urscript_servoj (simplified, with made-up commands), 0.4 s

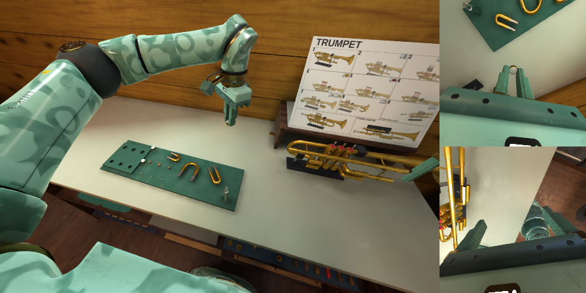R joints 90 79 -66 125 -130 133 -122, 361 -360 240, -1 0 -100, -87 -50 1, 110. L joints 104 21 -89 81 -123 117 -24, 527 89 221, -1 1 -100, 73 69 0, 15. Torso joints 330. Base. Head 15 48. Camera 145 20 524, 65 17 -74, 26 -97 0
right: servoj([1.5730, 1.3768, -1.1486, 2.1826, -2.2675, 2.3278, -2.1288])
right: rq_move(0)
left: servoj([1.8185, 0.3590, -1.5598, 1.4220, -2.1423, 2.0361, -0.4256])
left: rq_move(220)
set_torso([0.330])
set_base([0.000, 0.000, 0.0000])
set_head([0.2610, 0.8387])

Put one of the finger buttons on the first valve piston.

right: servoj([1.5724, 1.3776, -1.1478, 2.1827, -2.2655, 2.3262, -2.1283])
left: servoj([1.9178, 0.0062, -1.5777, 1.0706, -2.0709, 2.0664, -0.6220])
left: rq_move(234)
set_base([0.000, 0.000, 0.0001])
set_head([0.2580, 0.8394])
